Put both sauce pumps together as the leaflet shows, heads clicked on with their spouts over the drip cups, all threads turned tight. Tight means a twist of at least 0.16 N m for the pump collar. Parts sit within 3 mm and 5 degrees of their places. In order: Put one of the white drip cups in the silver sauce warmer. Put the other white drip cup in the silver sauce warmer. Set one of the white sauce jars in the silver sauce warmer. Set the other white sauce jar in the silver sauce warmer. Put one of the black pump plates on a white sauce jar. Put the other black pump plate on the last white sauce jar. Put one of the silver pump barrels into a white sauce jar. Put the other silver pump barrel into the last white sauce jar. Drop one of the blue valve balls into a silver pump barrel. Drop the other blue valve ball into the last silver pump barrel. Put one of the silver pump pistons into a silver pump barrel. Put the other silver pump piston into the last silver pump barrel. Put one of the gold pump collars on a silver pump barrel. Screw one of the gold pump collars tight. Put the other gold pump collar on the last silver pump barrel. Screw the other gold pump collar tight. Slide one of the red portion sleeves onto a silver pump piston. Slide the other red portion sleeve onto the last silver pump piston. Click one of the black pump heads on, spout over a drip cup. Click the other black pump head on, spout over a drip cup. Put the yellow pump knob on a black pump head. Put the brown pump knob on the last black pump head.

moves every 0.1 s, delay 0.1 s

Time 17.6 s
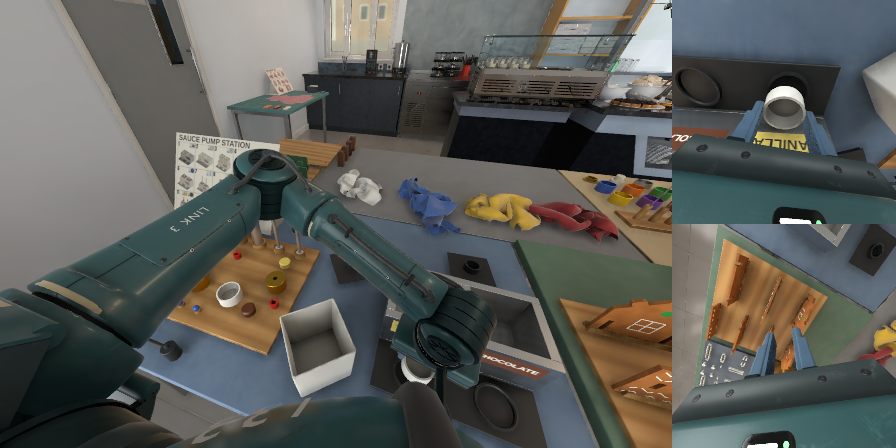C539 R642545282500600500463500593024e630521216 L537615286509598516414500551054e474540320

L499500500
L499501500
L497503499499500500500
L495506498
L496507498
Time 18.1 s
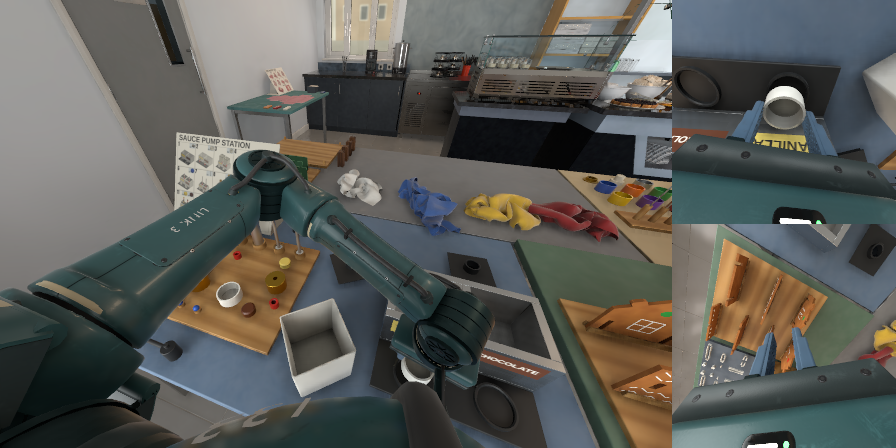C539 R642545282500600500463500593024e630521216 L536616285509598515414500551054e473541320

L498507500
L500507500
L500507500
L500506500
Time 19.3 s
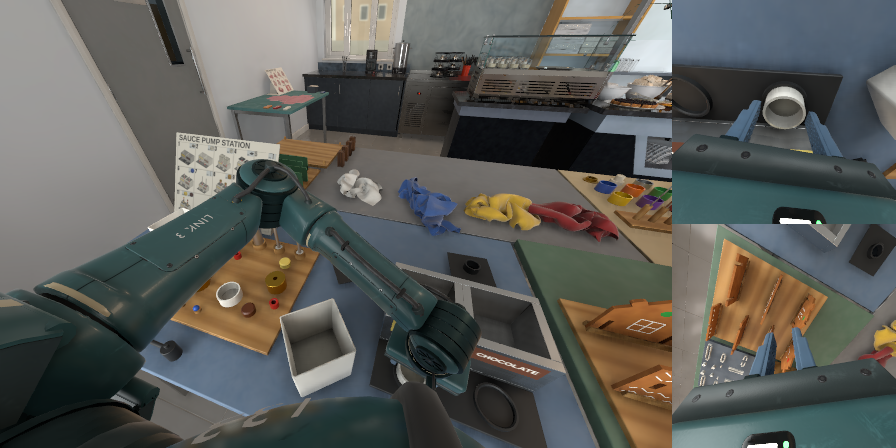C539 R642545282500600500463500593024e630521216 L536621285509598515414500551066e473544320

hold
hold
L499490500
L496478501500501500500
L487467506500503500500e482476506
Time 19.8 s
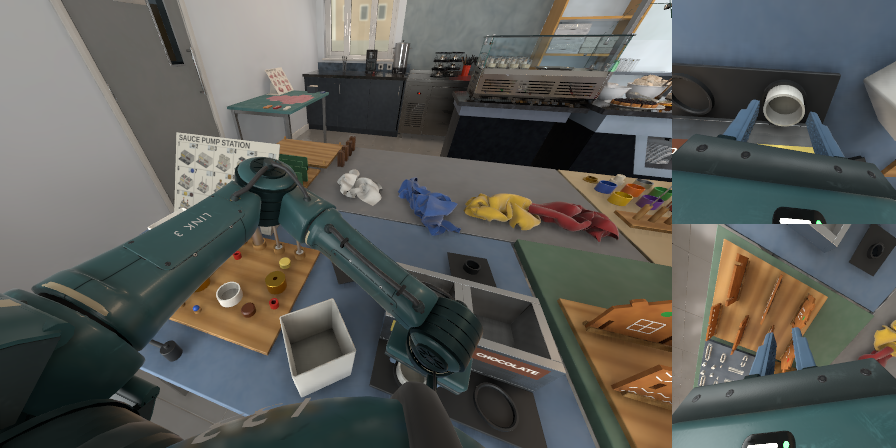C539 R642545282500600500463500593024e630521216 L535616285509598515414500551066e472542320

L478460509499505501500
L473457511499506501500
L470458511500506501500
L467460513500506500500
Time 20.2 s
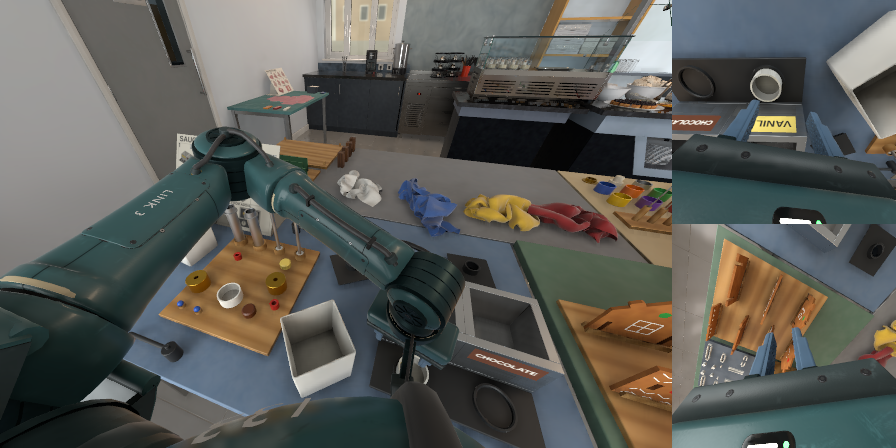C539 R642546282500600500463500593024e631522215 L526602289510599514418500557066e462534323

L462464514500506500508
L457473516500507501500
L454483517500507501500
L451493518500506501500
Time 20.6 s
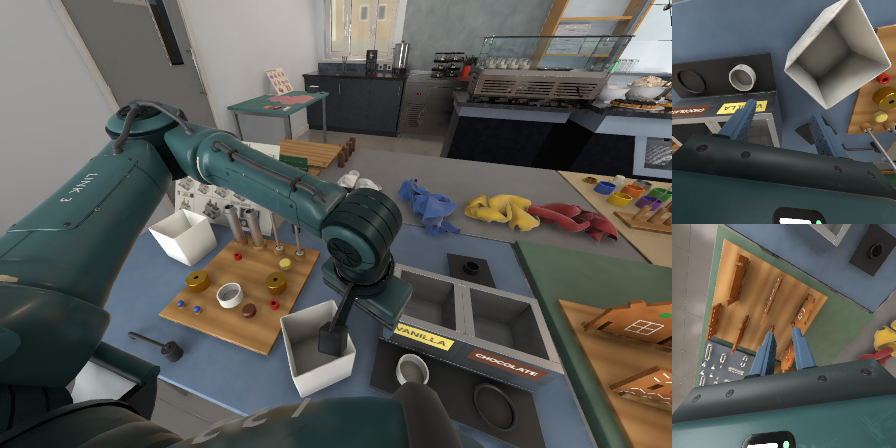C539 R642546282500600500463500593024e630522215 L509588295511599513424500565074e440526323

L449501518500506501500e433507481
L449507518499506501500e433510474
L449508518499506501500
L449508518500506501500
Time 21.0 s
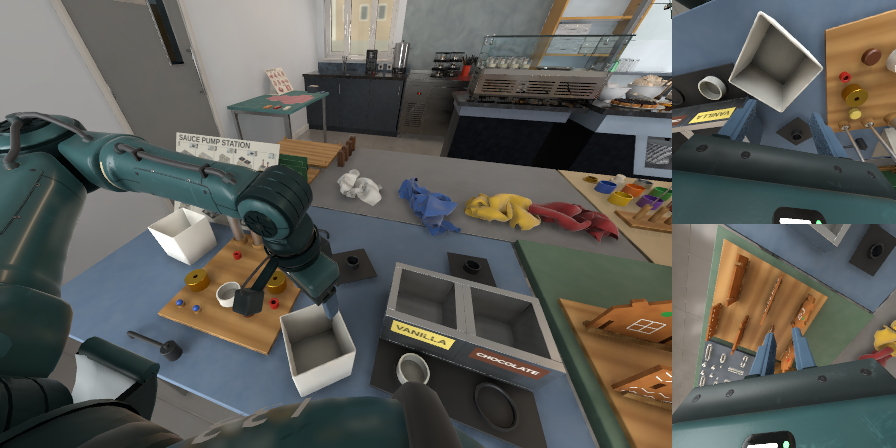C539 R642545282500600500463500593024e630521216 L485588304512599511431501573074e404530311

L450509518500506501500
L450511518500505501500
L450512518500505500500
L451515519500506500500
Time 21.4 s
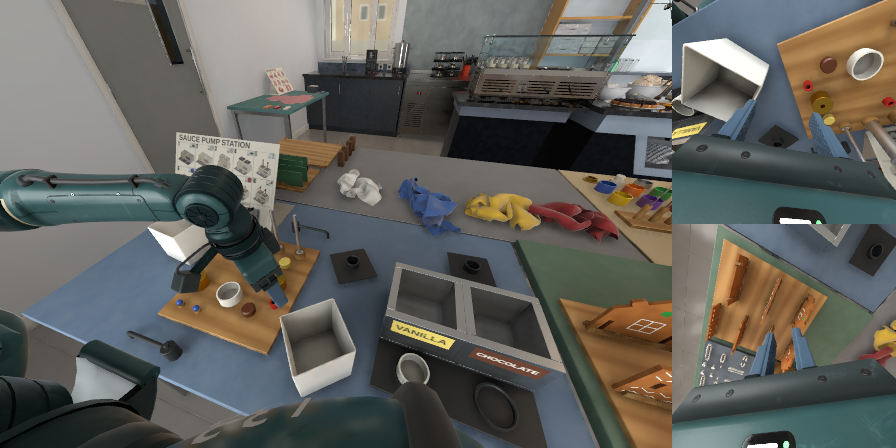C539 R642545282500600500463500593024e630521216 L466592311513599510437501577074e387535297

L452518519500506501500
L454521519500506501500
L456524519500506501500
L458527519501506500500
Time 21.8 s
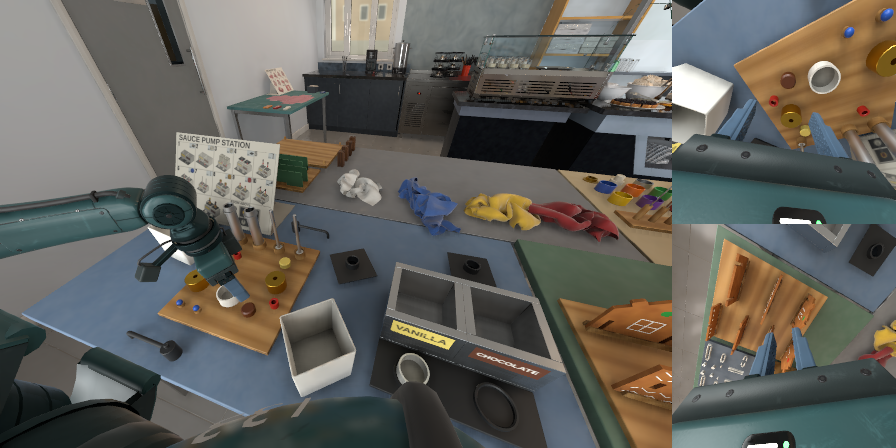C539 R642545282500600500463500593024e630521216 L446600319514599508444501583074e375541277

L463527518501506500500
L471522514500505501500
L481515510500503501500
L491508505
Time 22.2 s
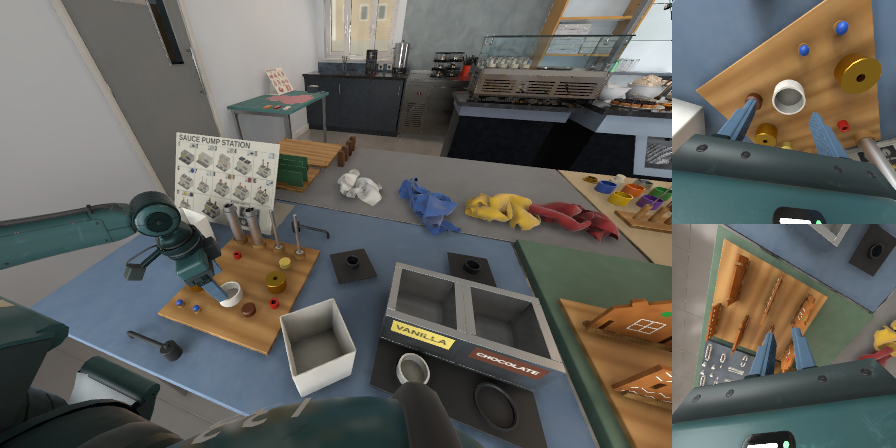C539 R642545282500600500463500593024e630521216 L432610326515599507451501587074e372542269

L497503501
hold
hold
L503506502500500499500
L506513503501500499500
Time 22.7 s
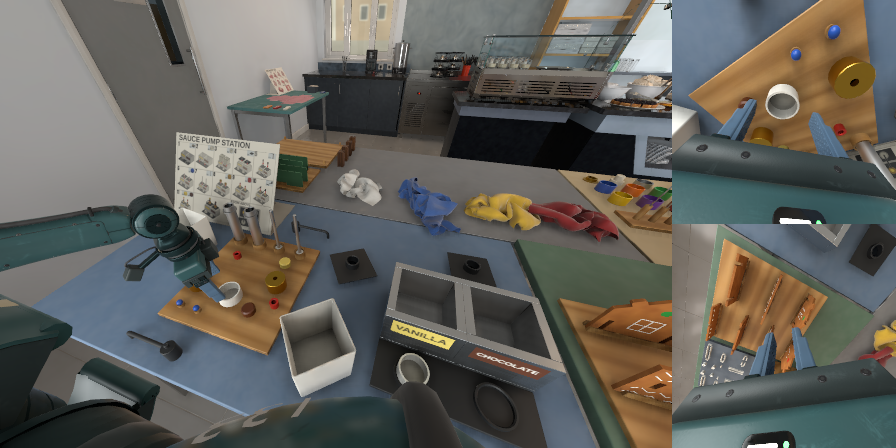C539 R642545282500600500463500593024e630521216 L430612327515599508451501587074e372542270

L506518503
L505518502
L504515502
L502511501
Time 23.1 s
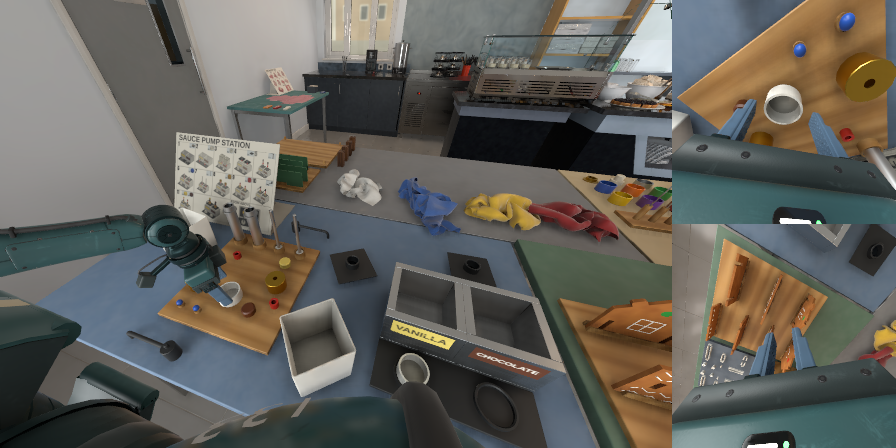C539 R642545282500600500463500593024e630521216 L432618328516598508451501587074e373542273

L501506500
L500502500
hold
L500500500500500500460
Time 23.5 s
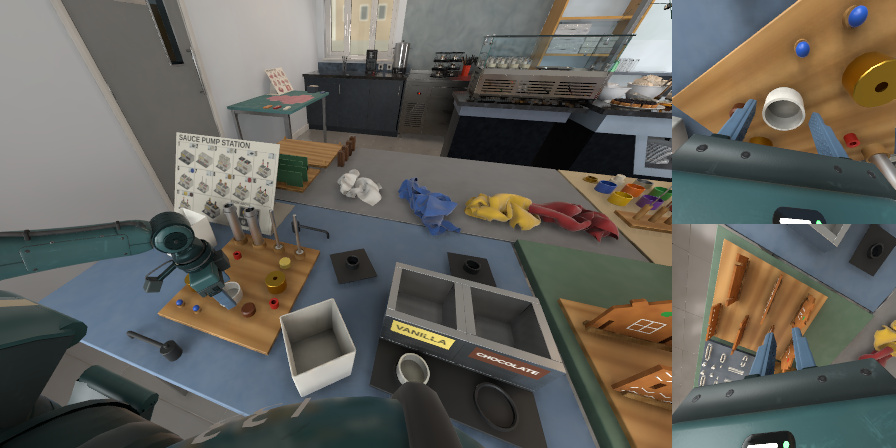C539 R642545282500600500463500593024e630521216 L433621328516598508451500587074e373543274

L500500500500500500460
L500500500500500500460
L500500500500500500460
L500500500500500500490
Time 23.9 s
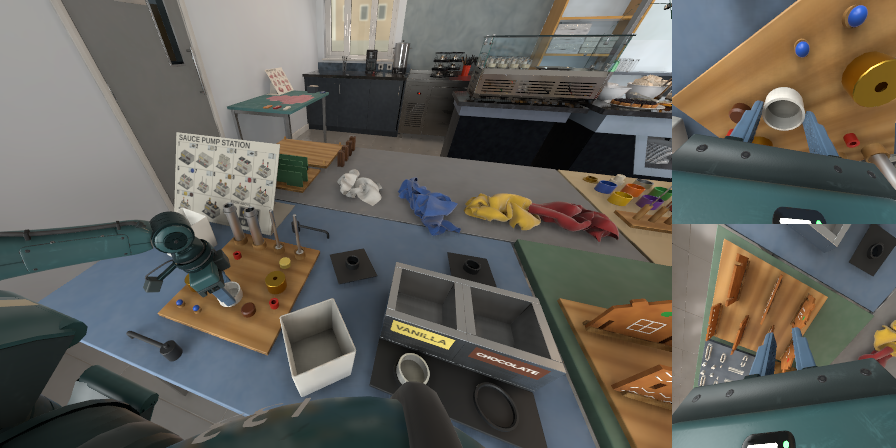C539 R642545282500600500463500593024e630521216 L433621328516598508451500587055e373543274

L500500500500500500490
L500500500500500500490
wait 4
L501488499
L505476498
L517466493500499500500
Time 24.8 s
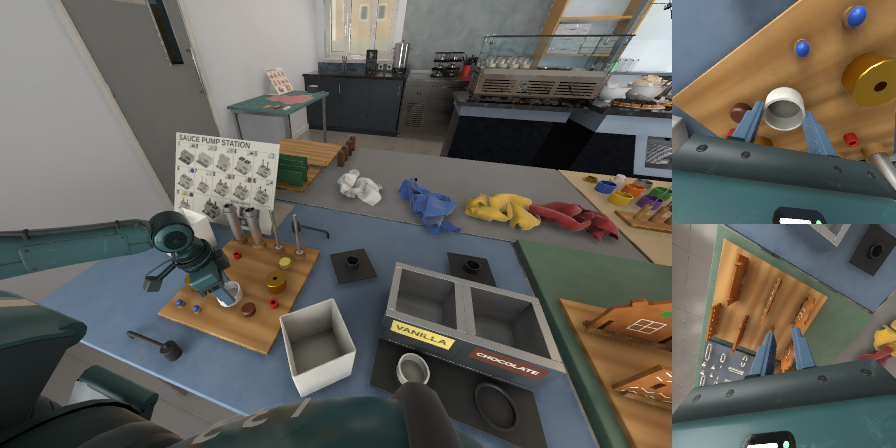C539 R642545282500600500463500593024e630521215 L433620328516598508451500587054e373542273

L529461489
L535459487500499500500
L536459486500498499500
Re500500499 L539462485e512490525
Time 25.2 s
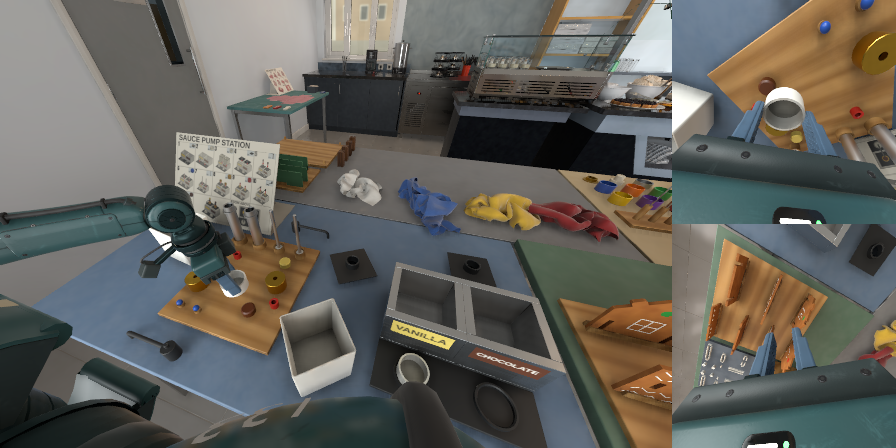C539 R642545282500600500463500593024e630521216 L444603324515598509450500586054e374541276

L541465484499499500500
L545471483500498500500
L548479481
L551486480500498499500
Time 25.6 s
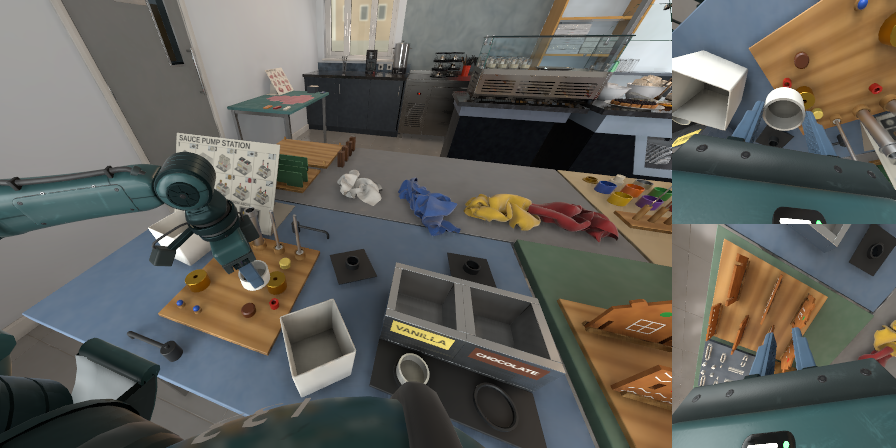C539 R642545282500600500463500593024e630522216 L461589317515598509447500585054e381537289

L553492479e545481545
L553498479e551481542
L553501479500498499500
L553503479
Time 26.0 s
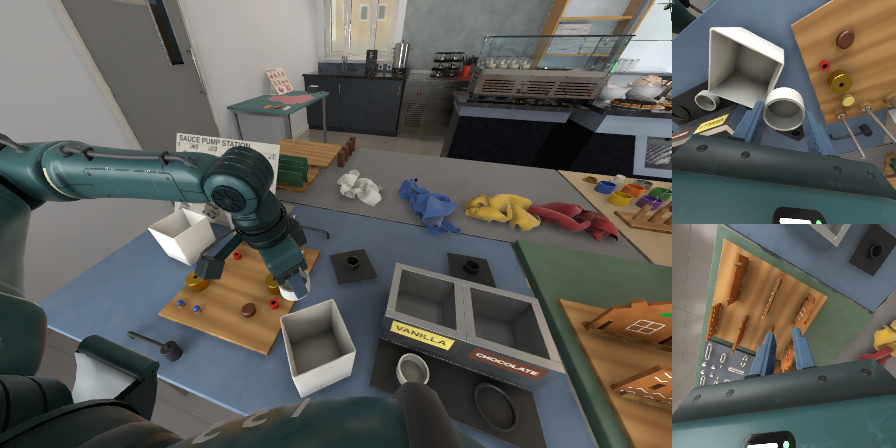C539 R642545282501600500463500593024e630522215 L483585308515598510446500584054e400529308

L553503480
L553503479499499499500e567490520
L553503479499498499500e567491513
L553503479500498499500
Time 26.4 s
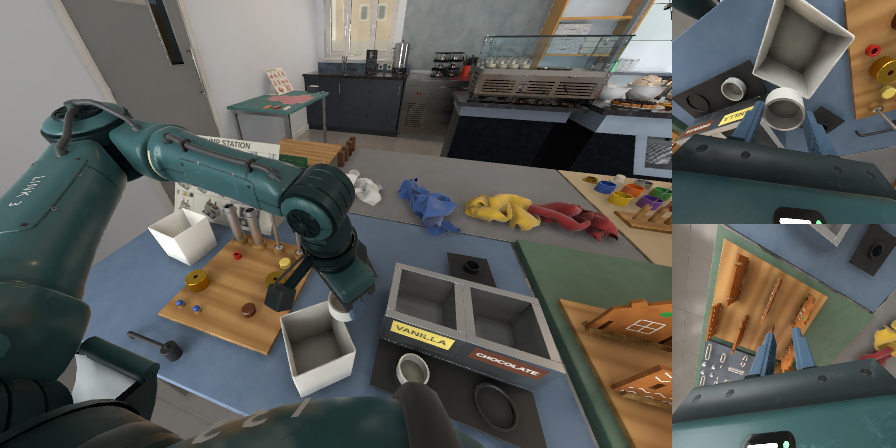C539 R642545282501600500463500593024e630522215 L508586298515598510443500582054e435523322

L553503480
L553503480500499499500
L553503480500498499500
L553502479
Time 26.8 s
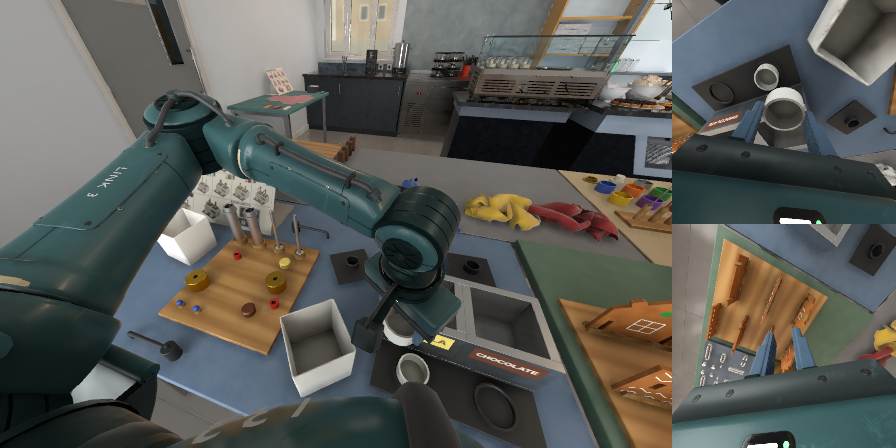C539 R642545282501600500463500593024e630522216 L531588289514598510441500581054e462524321

L553503479500498500500e555501483
L553505480e552503479
L552510481500498499500e548507477
L547520483
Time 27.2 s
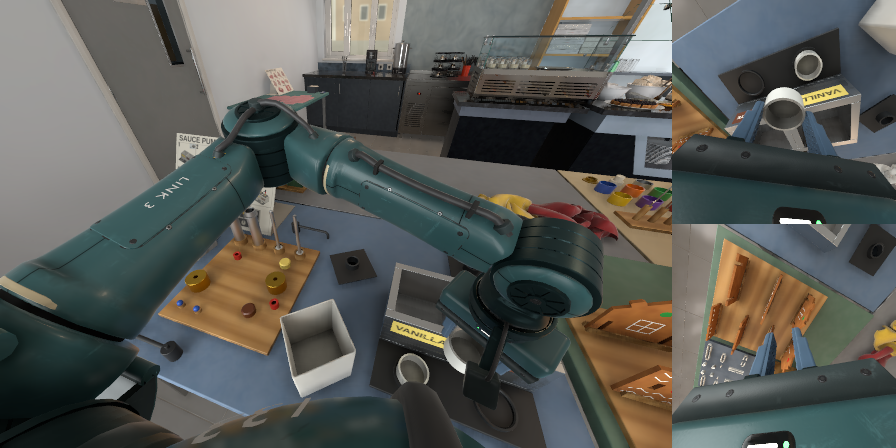C539 R642545282500600500463500593024e630522216 L554590279513599511439500580054e486525312

L541530486500498499500
L530542490500498499500
L520548495
L509542499500499499500
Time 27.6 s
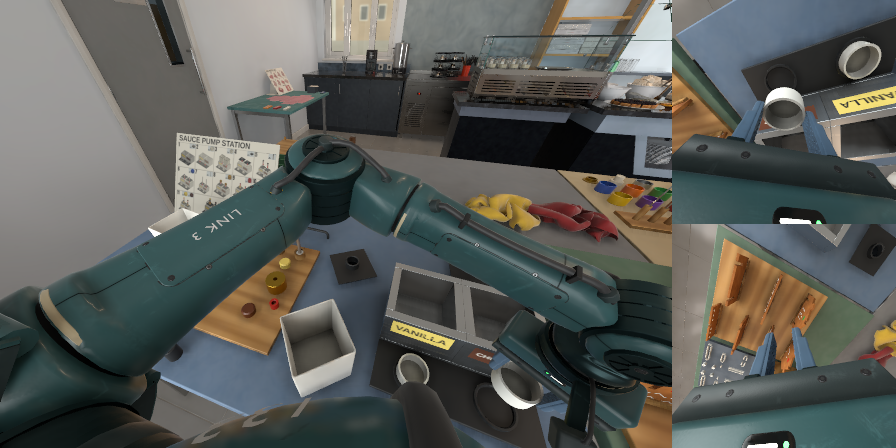C539 R642545282500600500463500593024e630522216 L568602273514599511437500578054e497533305

L503529502e504514497
L500515502e501503499
Le500500500
L499501501
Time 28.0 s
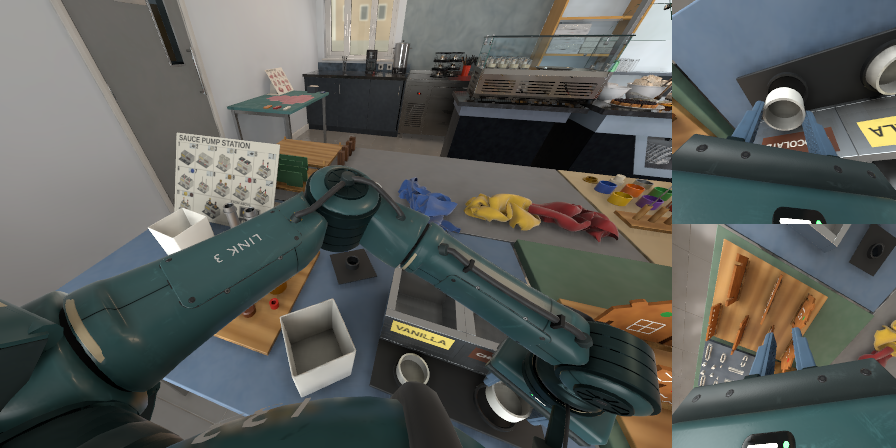C539 R642545282500600500463500593024e630522216 L571615273514598511437501577054e500539303

hold
hold
hold
L498504500
L496508499500500501500
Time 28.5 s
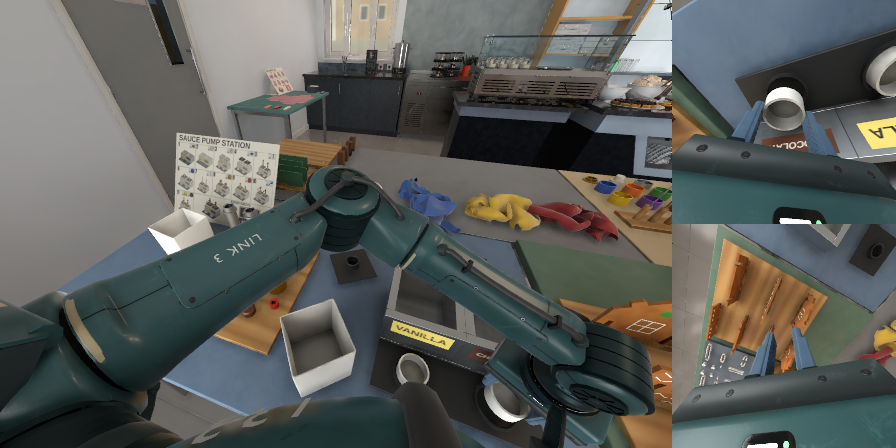C539 R642545282500600500463500593024e630522216 L570615273514598511437501577054e500539303

L497508499
L499507499e500511500
L500506500e497514502
L500506501e498512501
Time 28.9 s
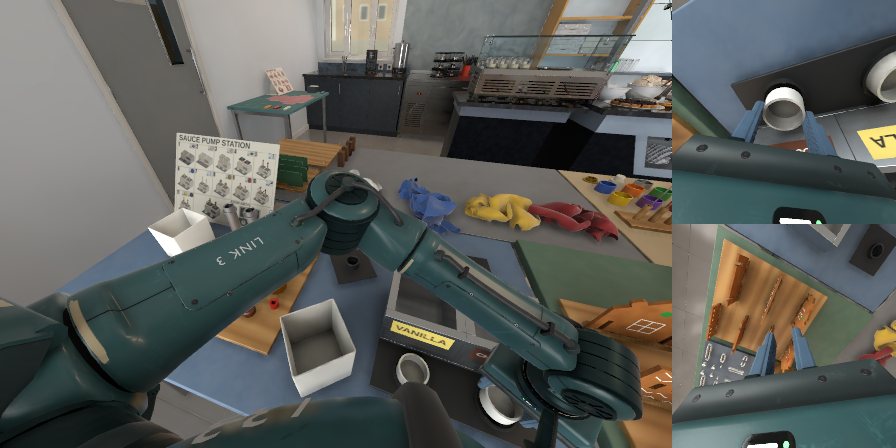C539 R642545282500600500463500593024e630522216 L569618272513599511437500577054e500542303

L500506501e498508501
L500507500e501506499
L500504500
hold
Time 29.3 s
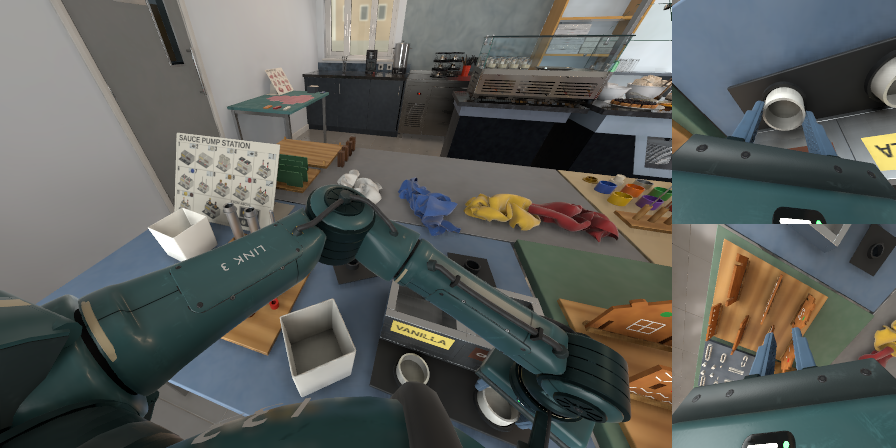C539 R642545282500600500463500593024e630522216 L569621273513599511437500577054e499546303

hold
hold
L500500500500500500512
hold
hold
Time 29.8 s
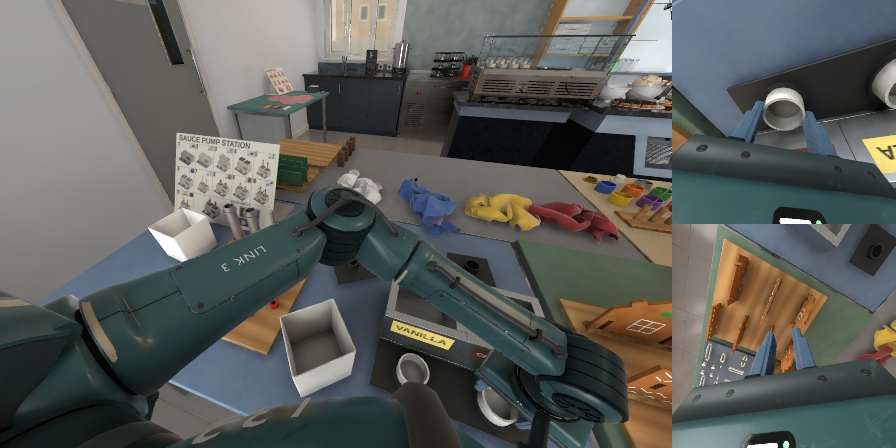C539 R642545282500600500463500593024e630522216 L569621273514598511437500577054e499546303

hold
hold
hold
R504494501500502500500 L499490500
R510487503500504500535 L496478501
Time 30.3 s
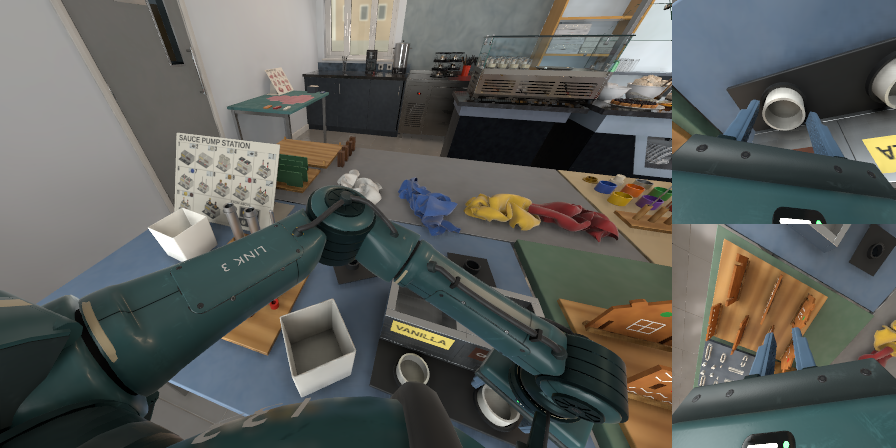C539 R642545282500600500463500593024e630522216 L569621273514598511437500577066e499546303

R520483506500505500500e495484513 L486467505499502501500
R527484509500506500500e493481517 L475461509498504503500
R525489508500505500500e493483516 L468460513499505503500
R519495506499504500500e493488512 L464462514499505503460
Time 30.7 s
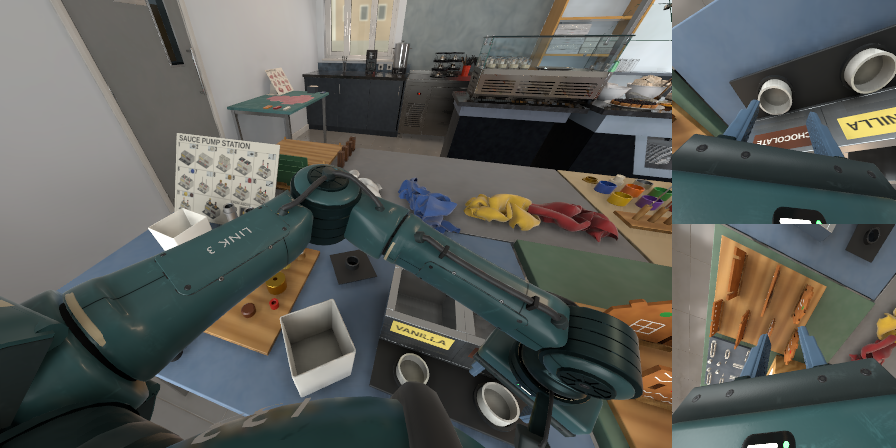C539 R651538285500600500470500596048e628515222 L562606275512599509440500580066e491537311

R510498503e496493507 L459469515499506503460
L454477517498506503461
L450486519498505504500
R500500500 L448494520498505504500e450495517
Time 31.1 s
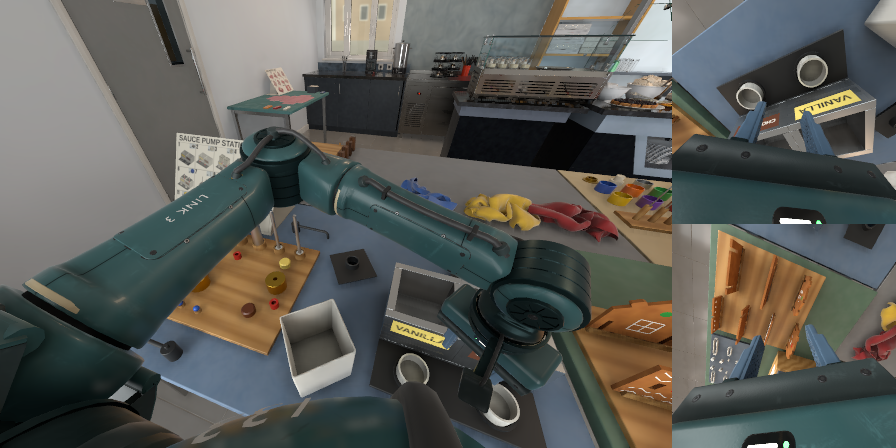C539 R654538286500600499473501596059e627513224 L546595281510599507446500584045e478532317

L448499520499505503500e449496513
L448501520499505503500e444499511
L447501520498505503500e443501506
L447500520498505503500
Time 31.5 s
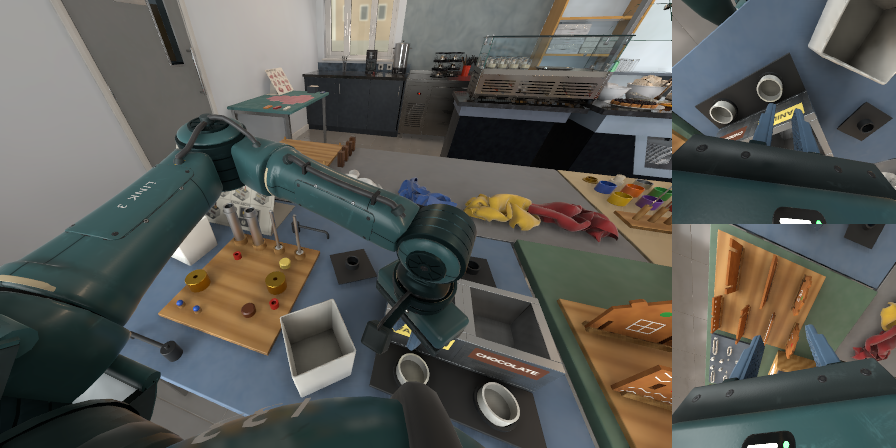C539 R655538286500600499473501596059e627513224 L522593291506600504453500588024e449530324

L448500520499505503500
L448501520499505504500
L449501520498505503500
L452501519498504503500
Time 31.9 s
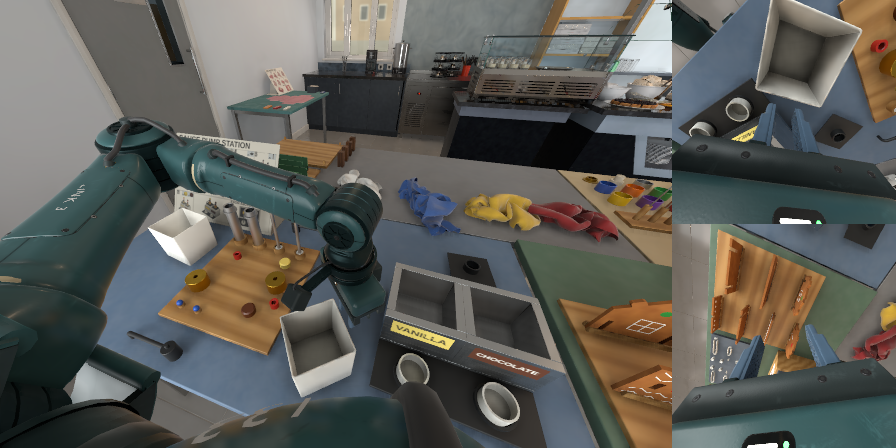C539 R655538286500600499473501596059e627513224 L500593299503600501459500591024e424532321

L461500514499503503500
L474500509499502502500
R501500500 L487500505e487497493
hold
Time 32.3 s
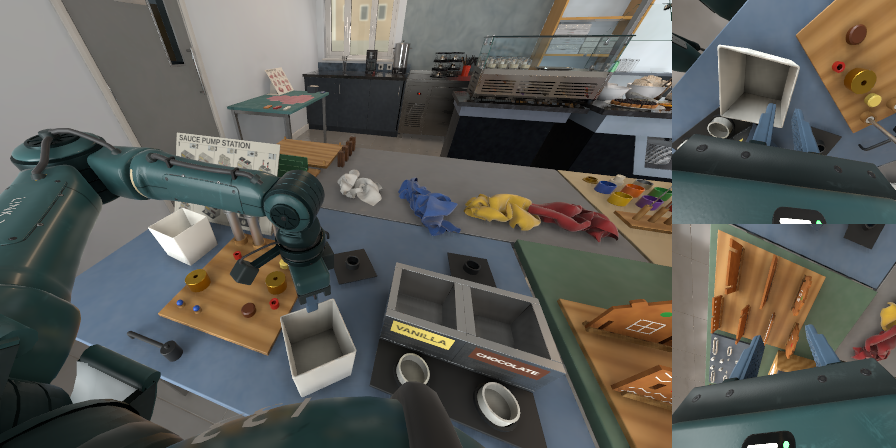C539 R655538286500600499473501596059e627513224 L486593305501600499463501593024e412533316

hold
hold
L501510501500501500500
L501520502
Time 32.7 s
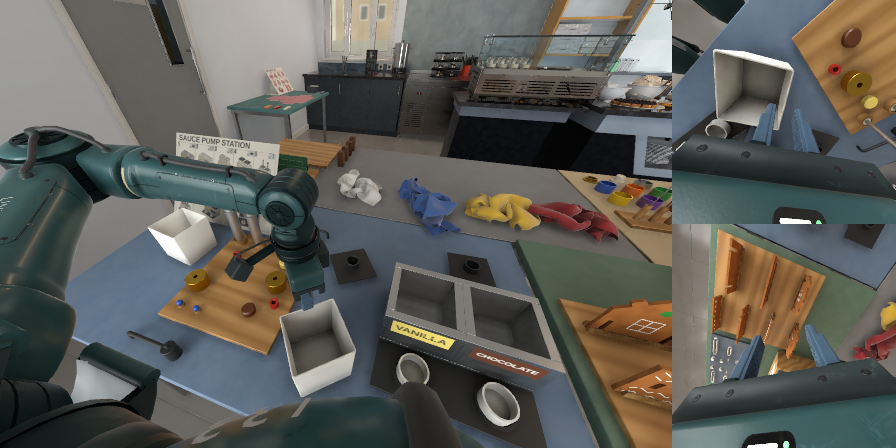C539 R655537286500600499473501596059e627513224 L485593305500600499463501593024e411533316

L501524502
L500524501
L500520500
L500514500
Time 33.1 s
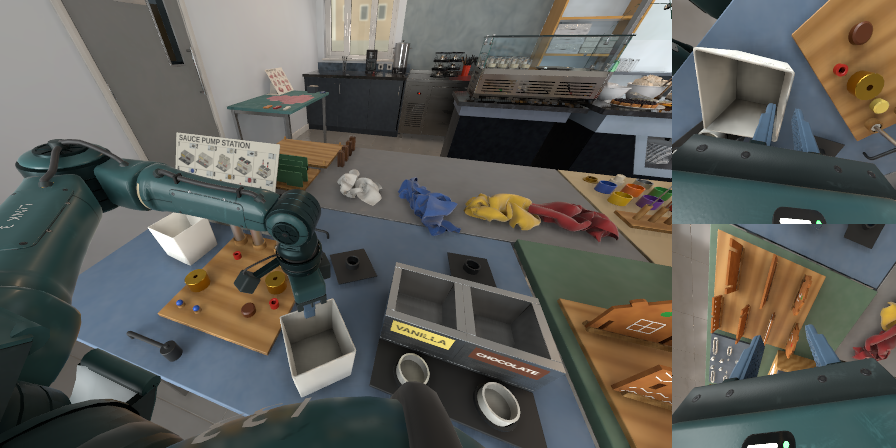C539 R655537286500600499473501596059e627513224 L485602306500600499464501593024e411537316

L500507500
L500502500501500500500
hold
L500500500500500500476
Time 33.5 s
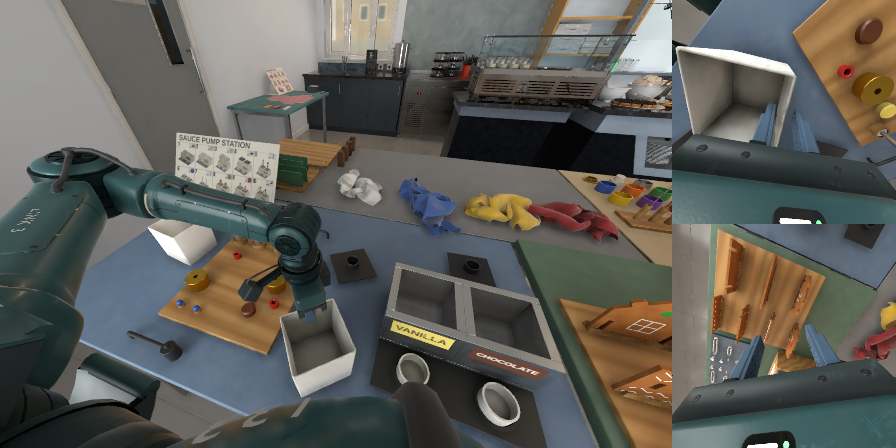C539 R655537286500600499473501596059e627513224 L485606306500600499464501593024e412539317

hold
hold
hold
hold
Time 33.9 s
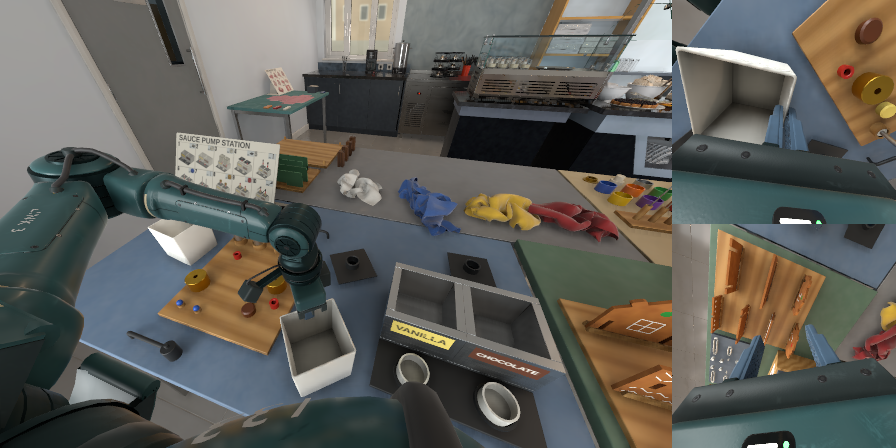C539 R655537286500600499473501596059e627513224 L485606306500600499464501593003e412539317

hold
hold
hold
L500490501
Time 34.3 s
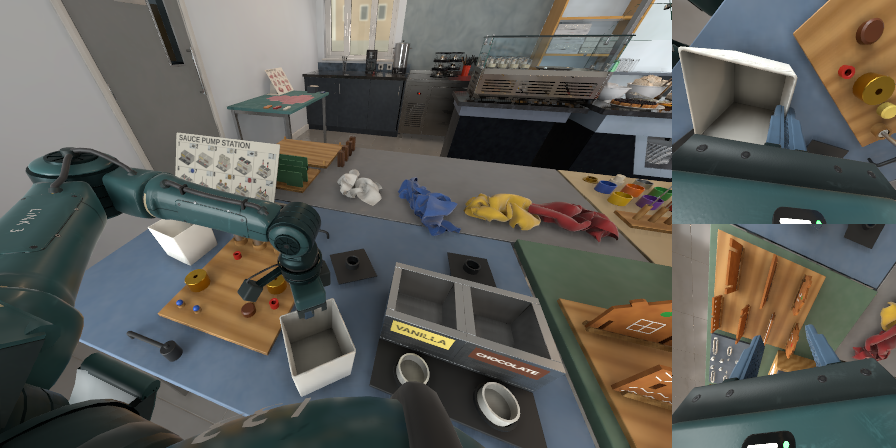C539 R655537286500600499473501596059e627513224 L485606306501600498464502593002e411539317

L502478501501499500500
L511466500501495500500
L518459499500491500500e518477506
L523454499499489500500e522472506
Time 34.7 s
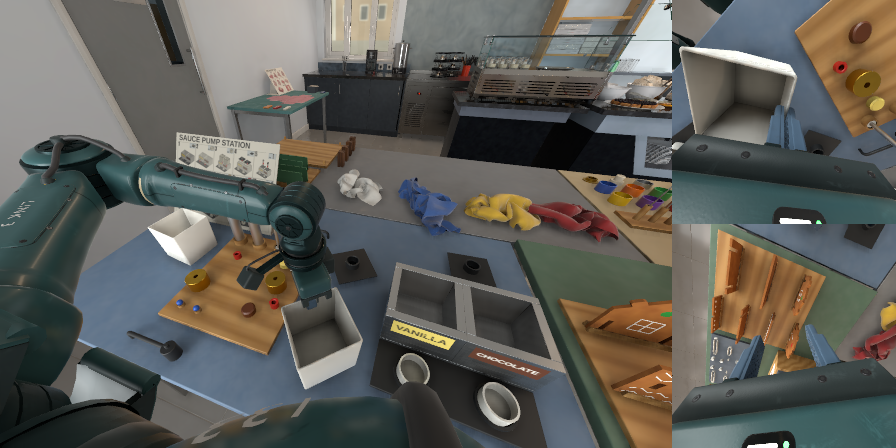C539 R655537286500600499473501596059e627513224 L488596306500600500459500591002e413535317

L525454499499488500500
L528456499500488499500
L533458500500488499500
L538464500500488500500
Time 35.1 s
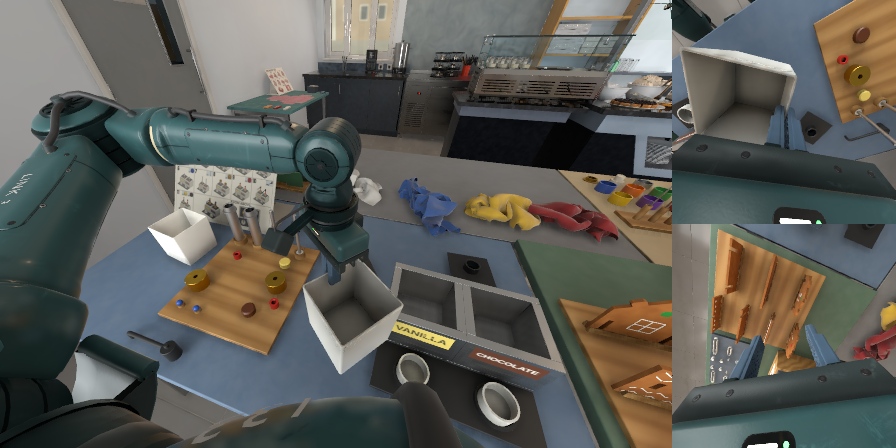C539 R655537286500600499473501596059e627513224 L501574306500600500442501581002e427521320

L544471500500487500500
L548478499500488499500
L549483499500488499500e547485497
L551486500500488499500e548487494
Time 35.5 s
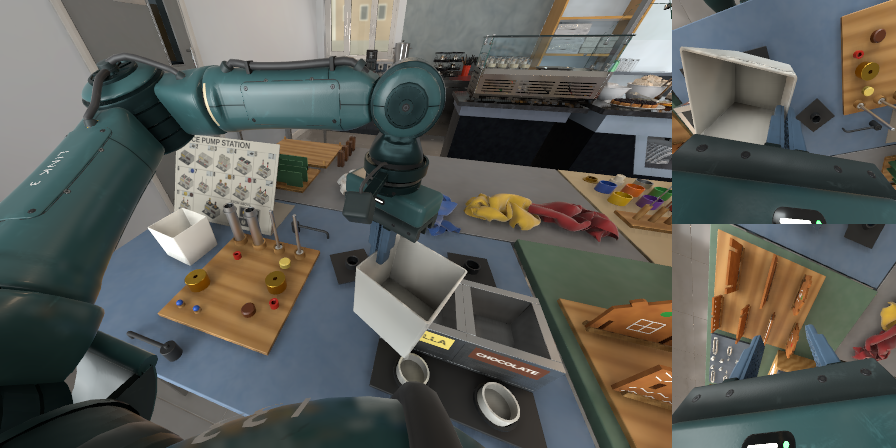C539 R655537286500600499473501596059e627513224 L519565305500600499430500571002e442516320

L552489500500489499500e548491492
L552495500500489499500e548495489
L552501500500488499500e548499487
L551508501500487499500e547505486
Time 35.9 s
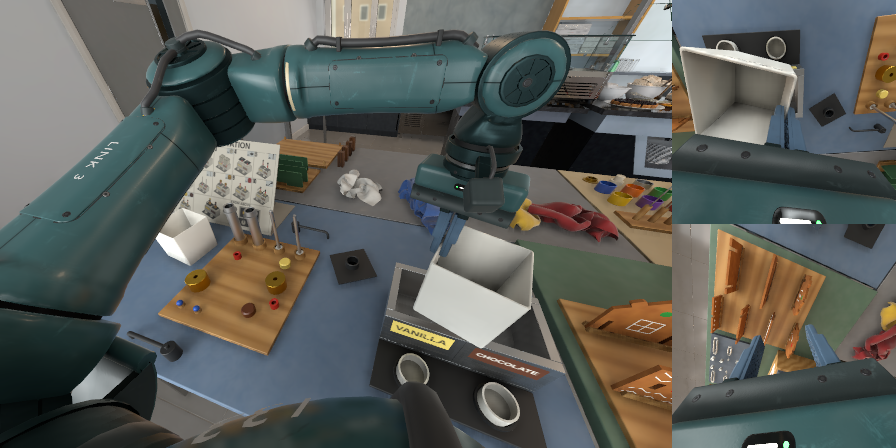C539 R655537286500600499473501596059e627513224 L541561305500600499418500557002e464511317

L550516501500487499500e545511485
L545524501500488499500e541515485
L538527501500490499500e534517486
L527523501500492499500e524514489
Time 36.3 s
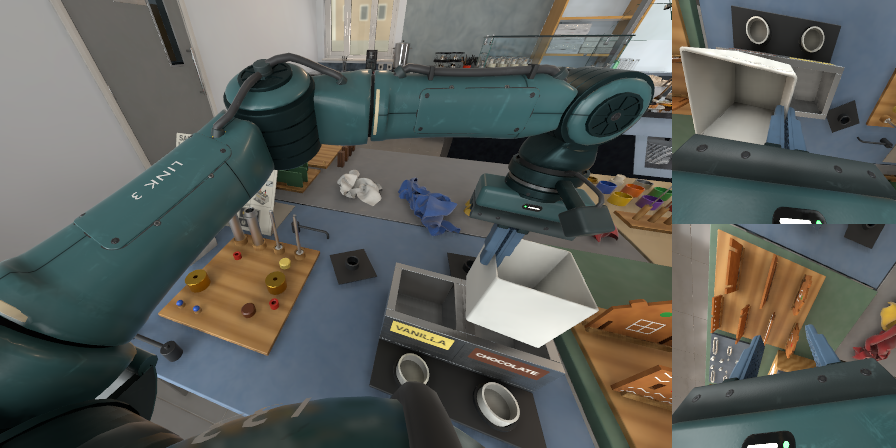C539 R655538286500600499473501596059e627513224 L561569305500600499409501541002e484515310

L517517501500495499500
L508509501
hold
hold
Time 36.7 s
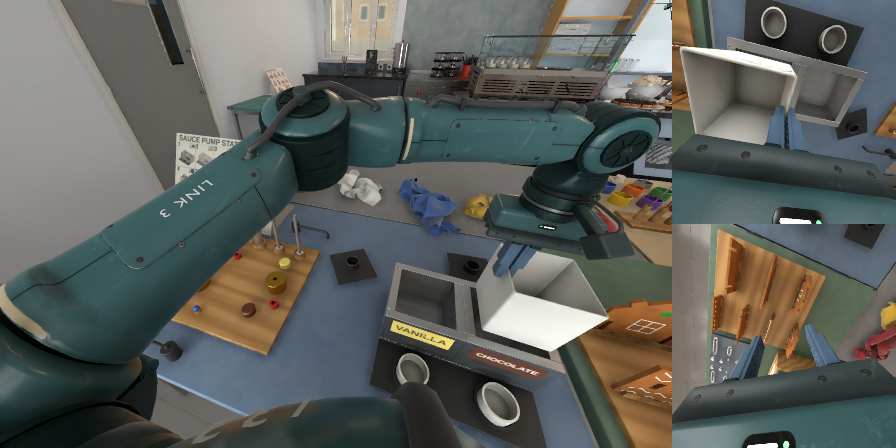C539 R655538286500600499473501596059e627513224 L568575305501600499407501535002e492520306

hold
L500505501500500499500
L500510502499499498500
L500510501
L500507501
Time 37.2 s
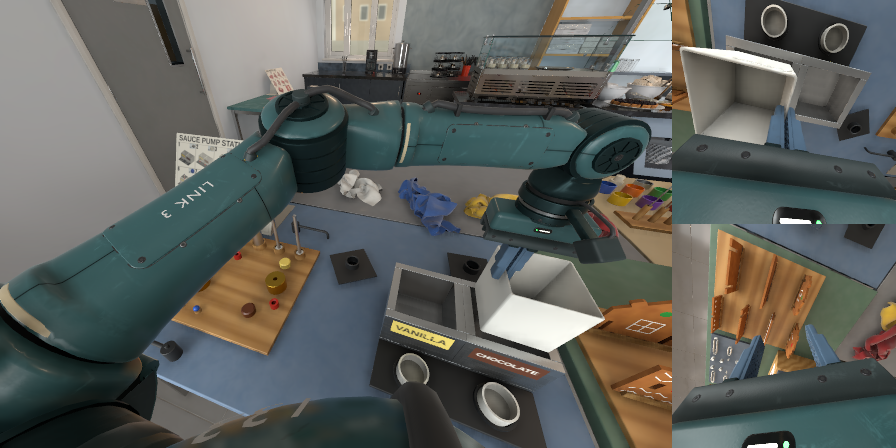C539 R655538286500600499473501596059e627513224 L568577306502600499406502535002e491521307

L501507500
L501509500
L500516500
L500524500
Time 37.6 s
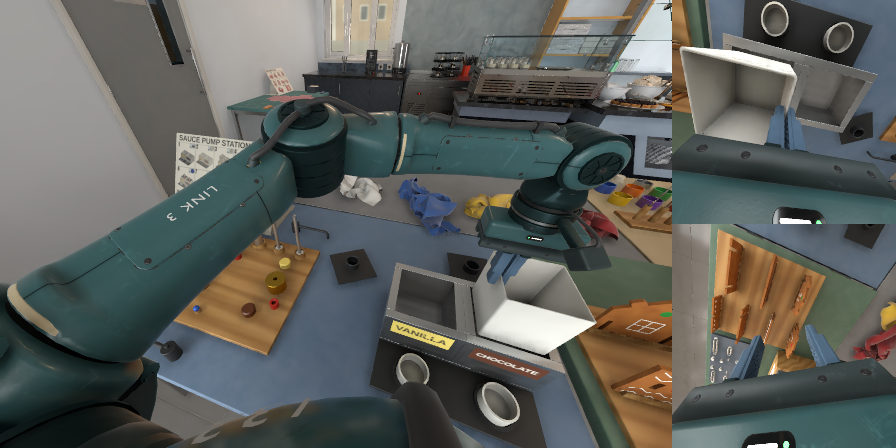C539 R655538286500600499473501596059e627513224 L568582306502600498406503535002e491524308

L500530500
L500532500e502514502
L500530500e502512501
L500526500
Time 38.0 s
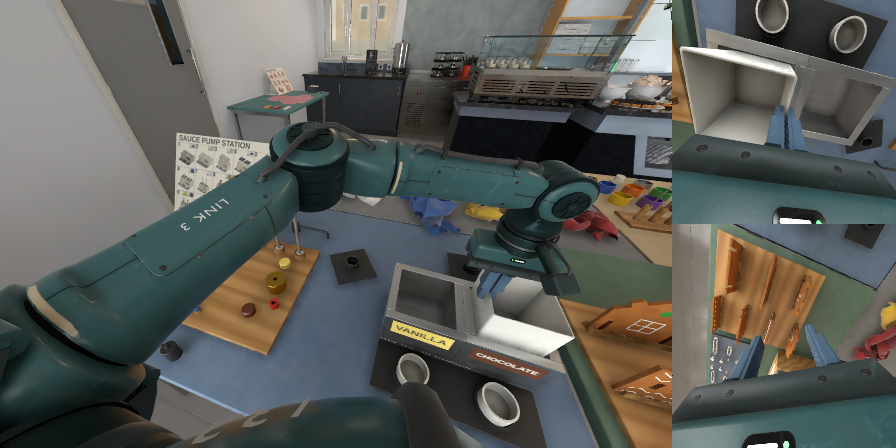C539 R655538286500600499473501596059e627513224 L568595306502600498406503535002e492530309

L500518500
L500510500
L500504501
hold
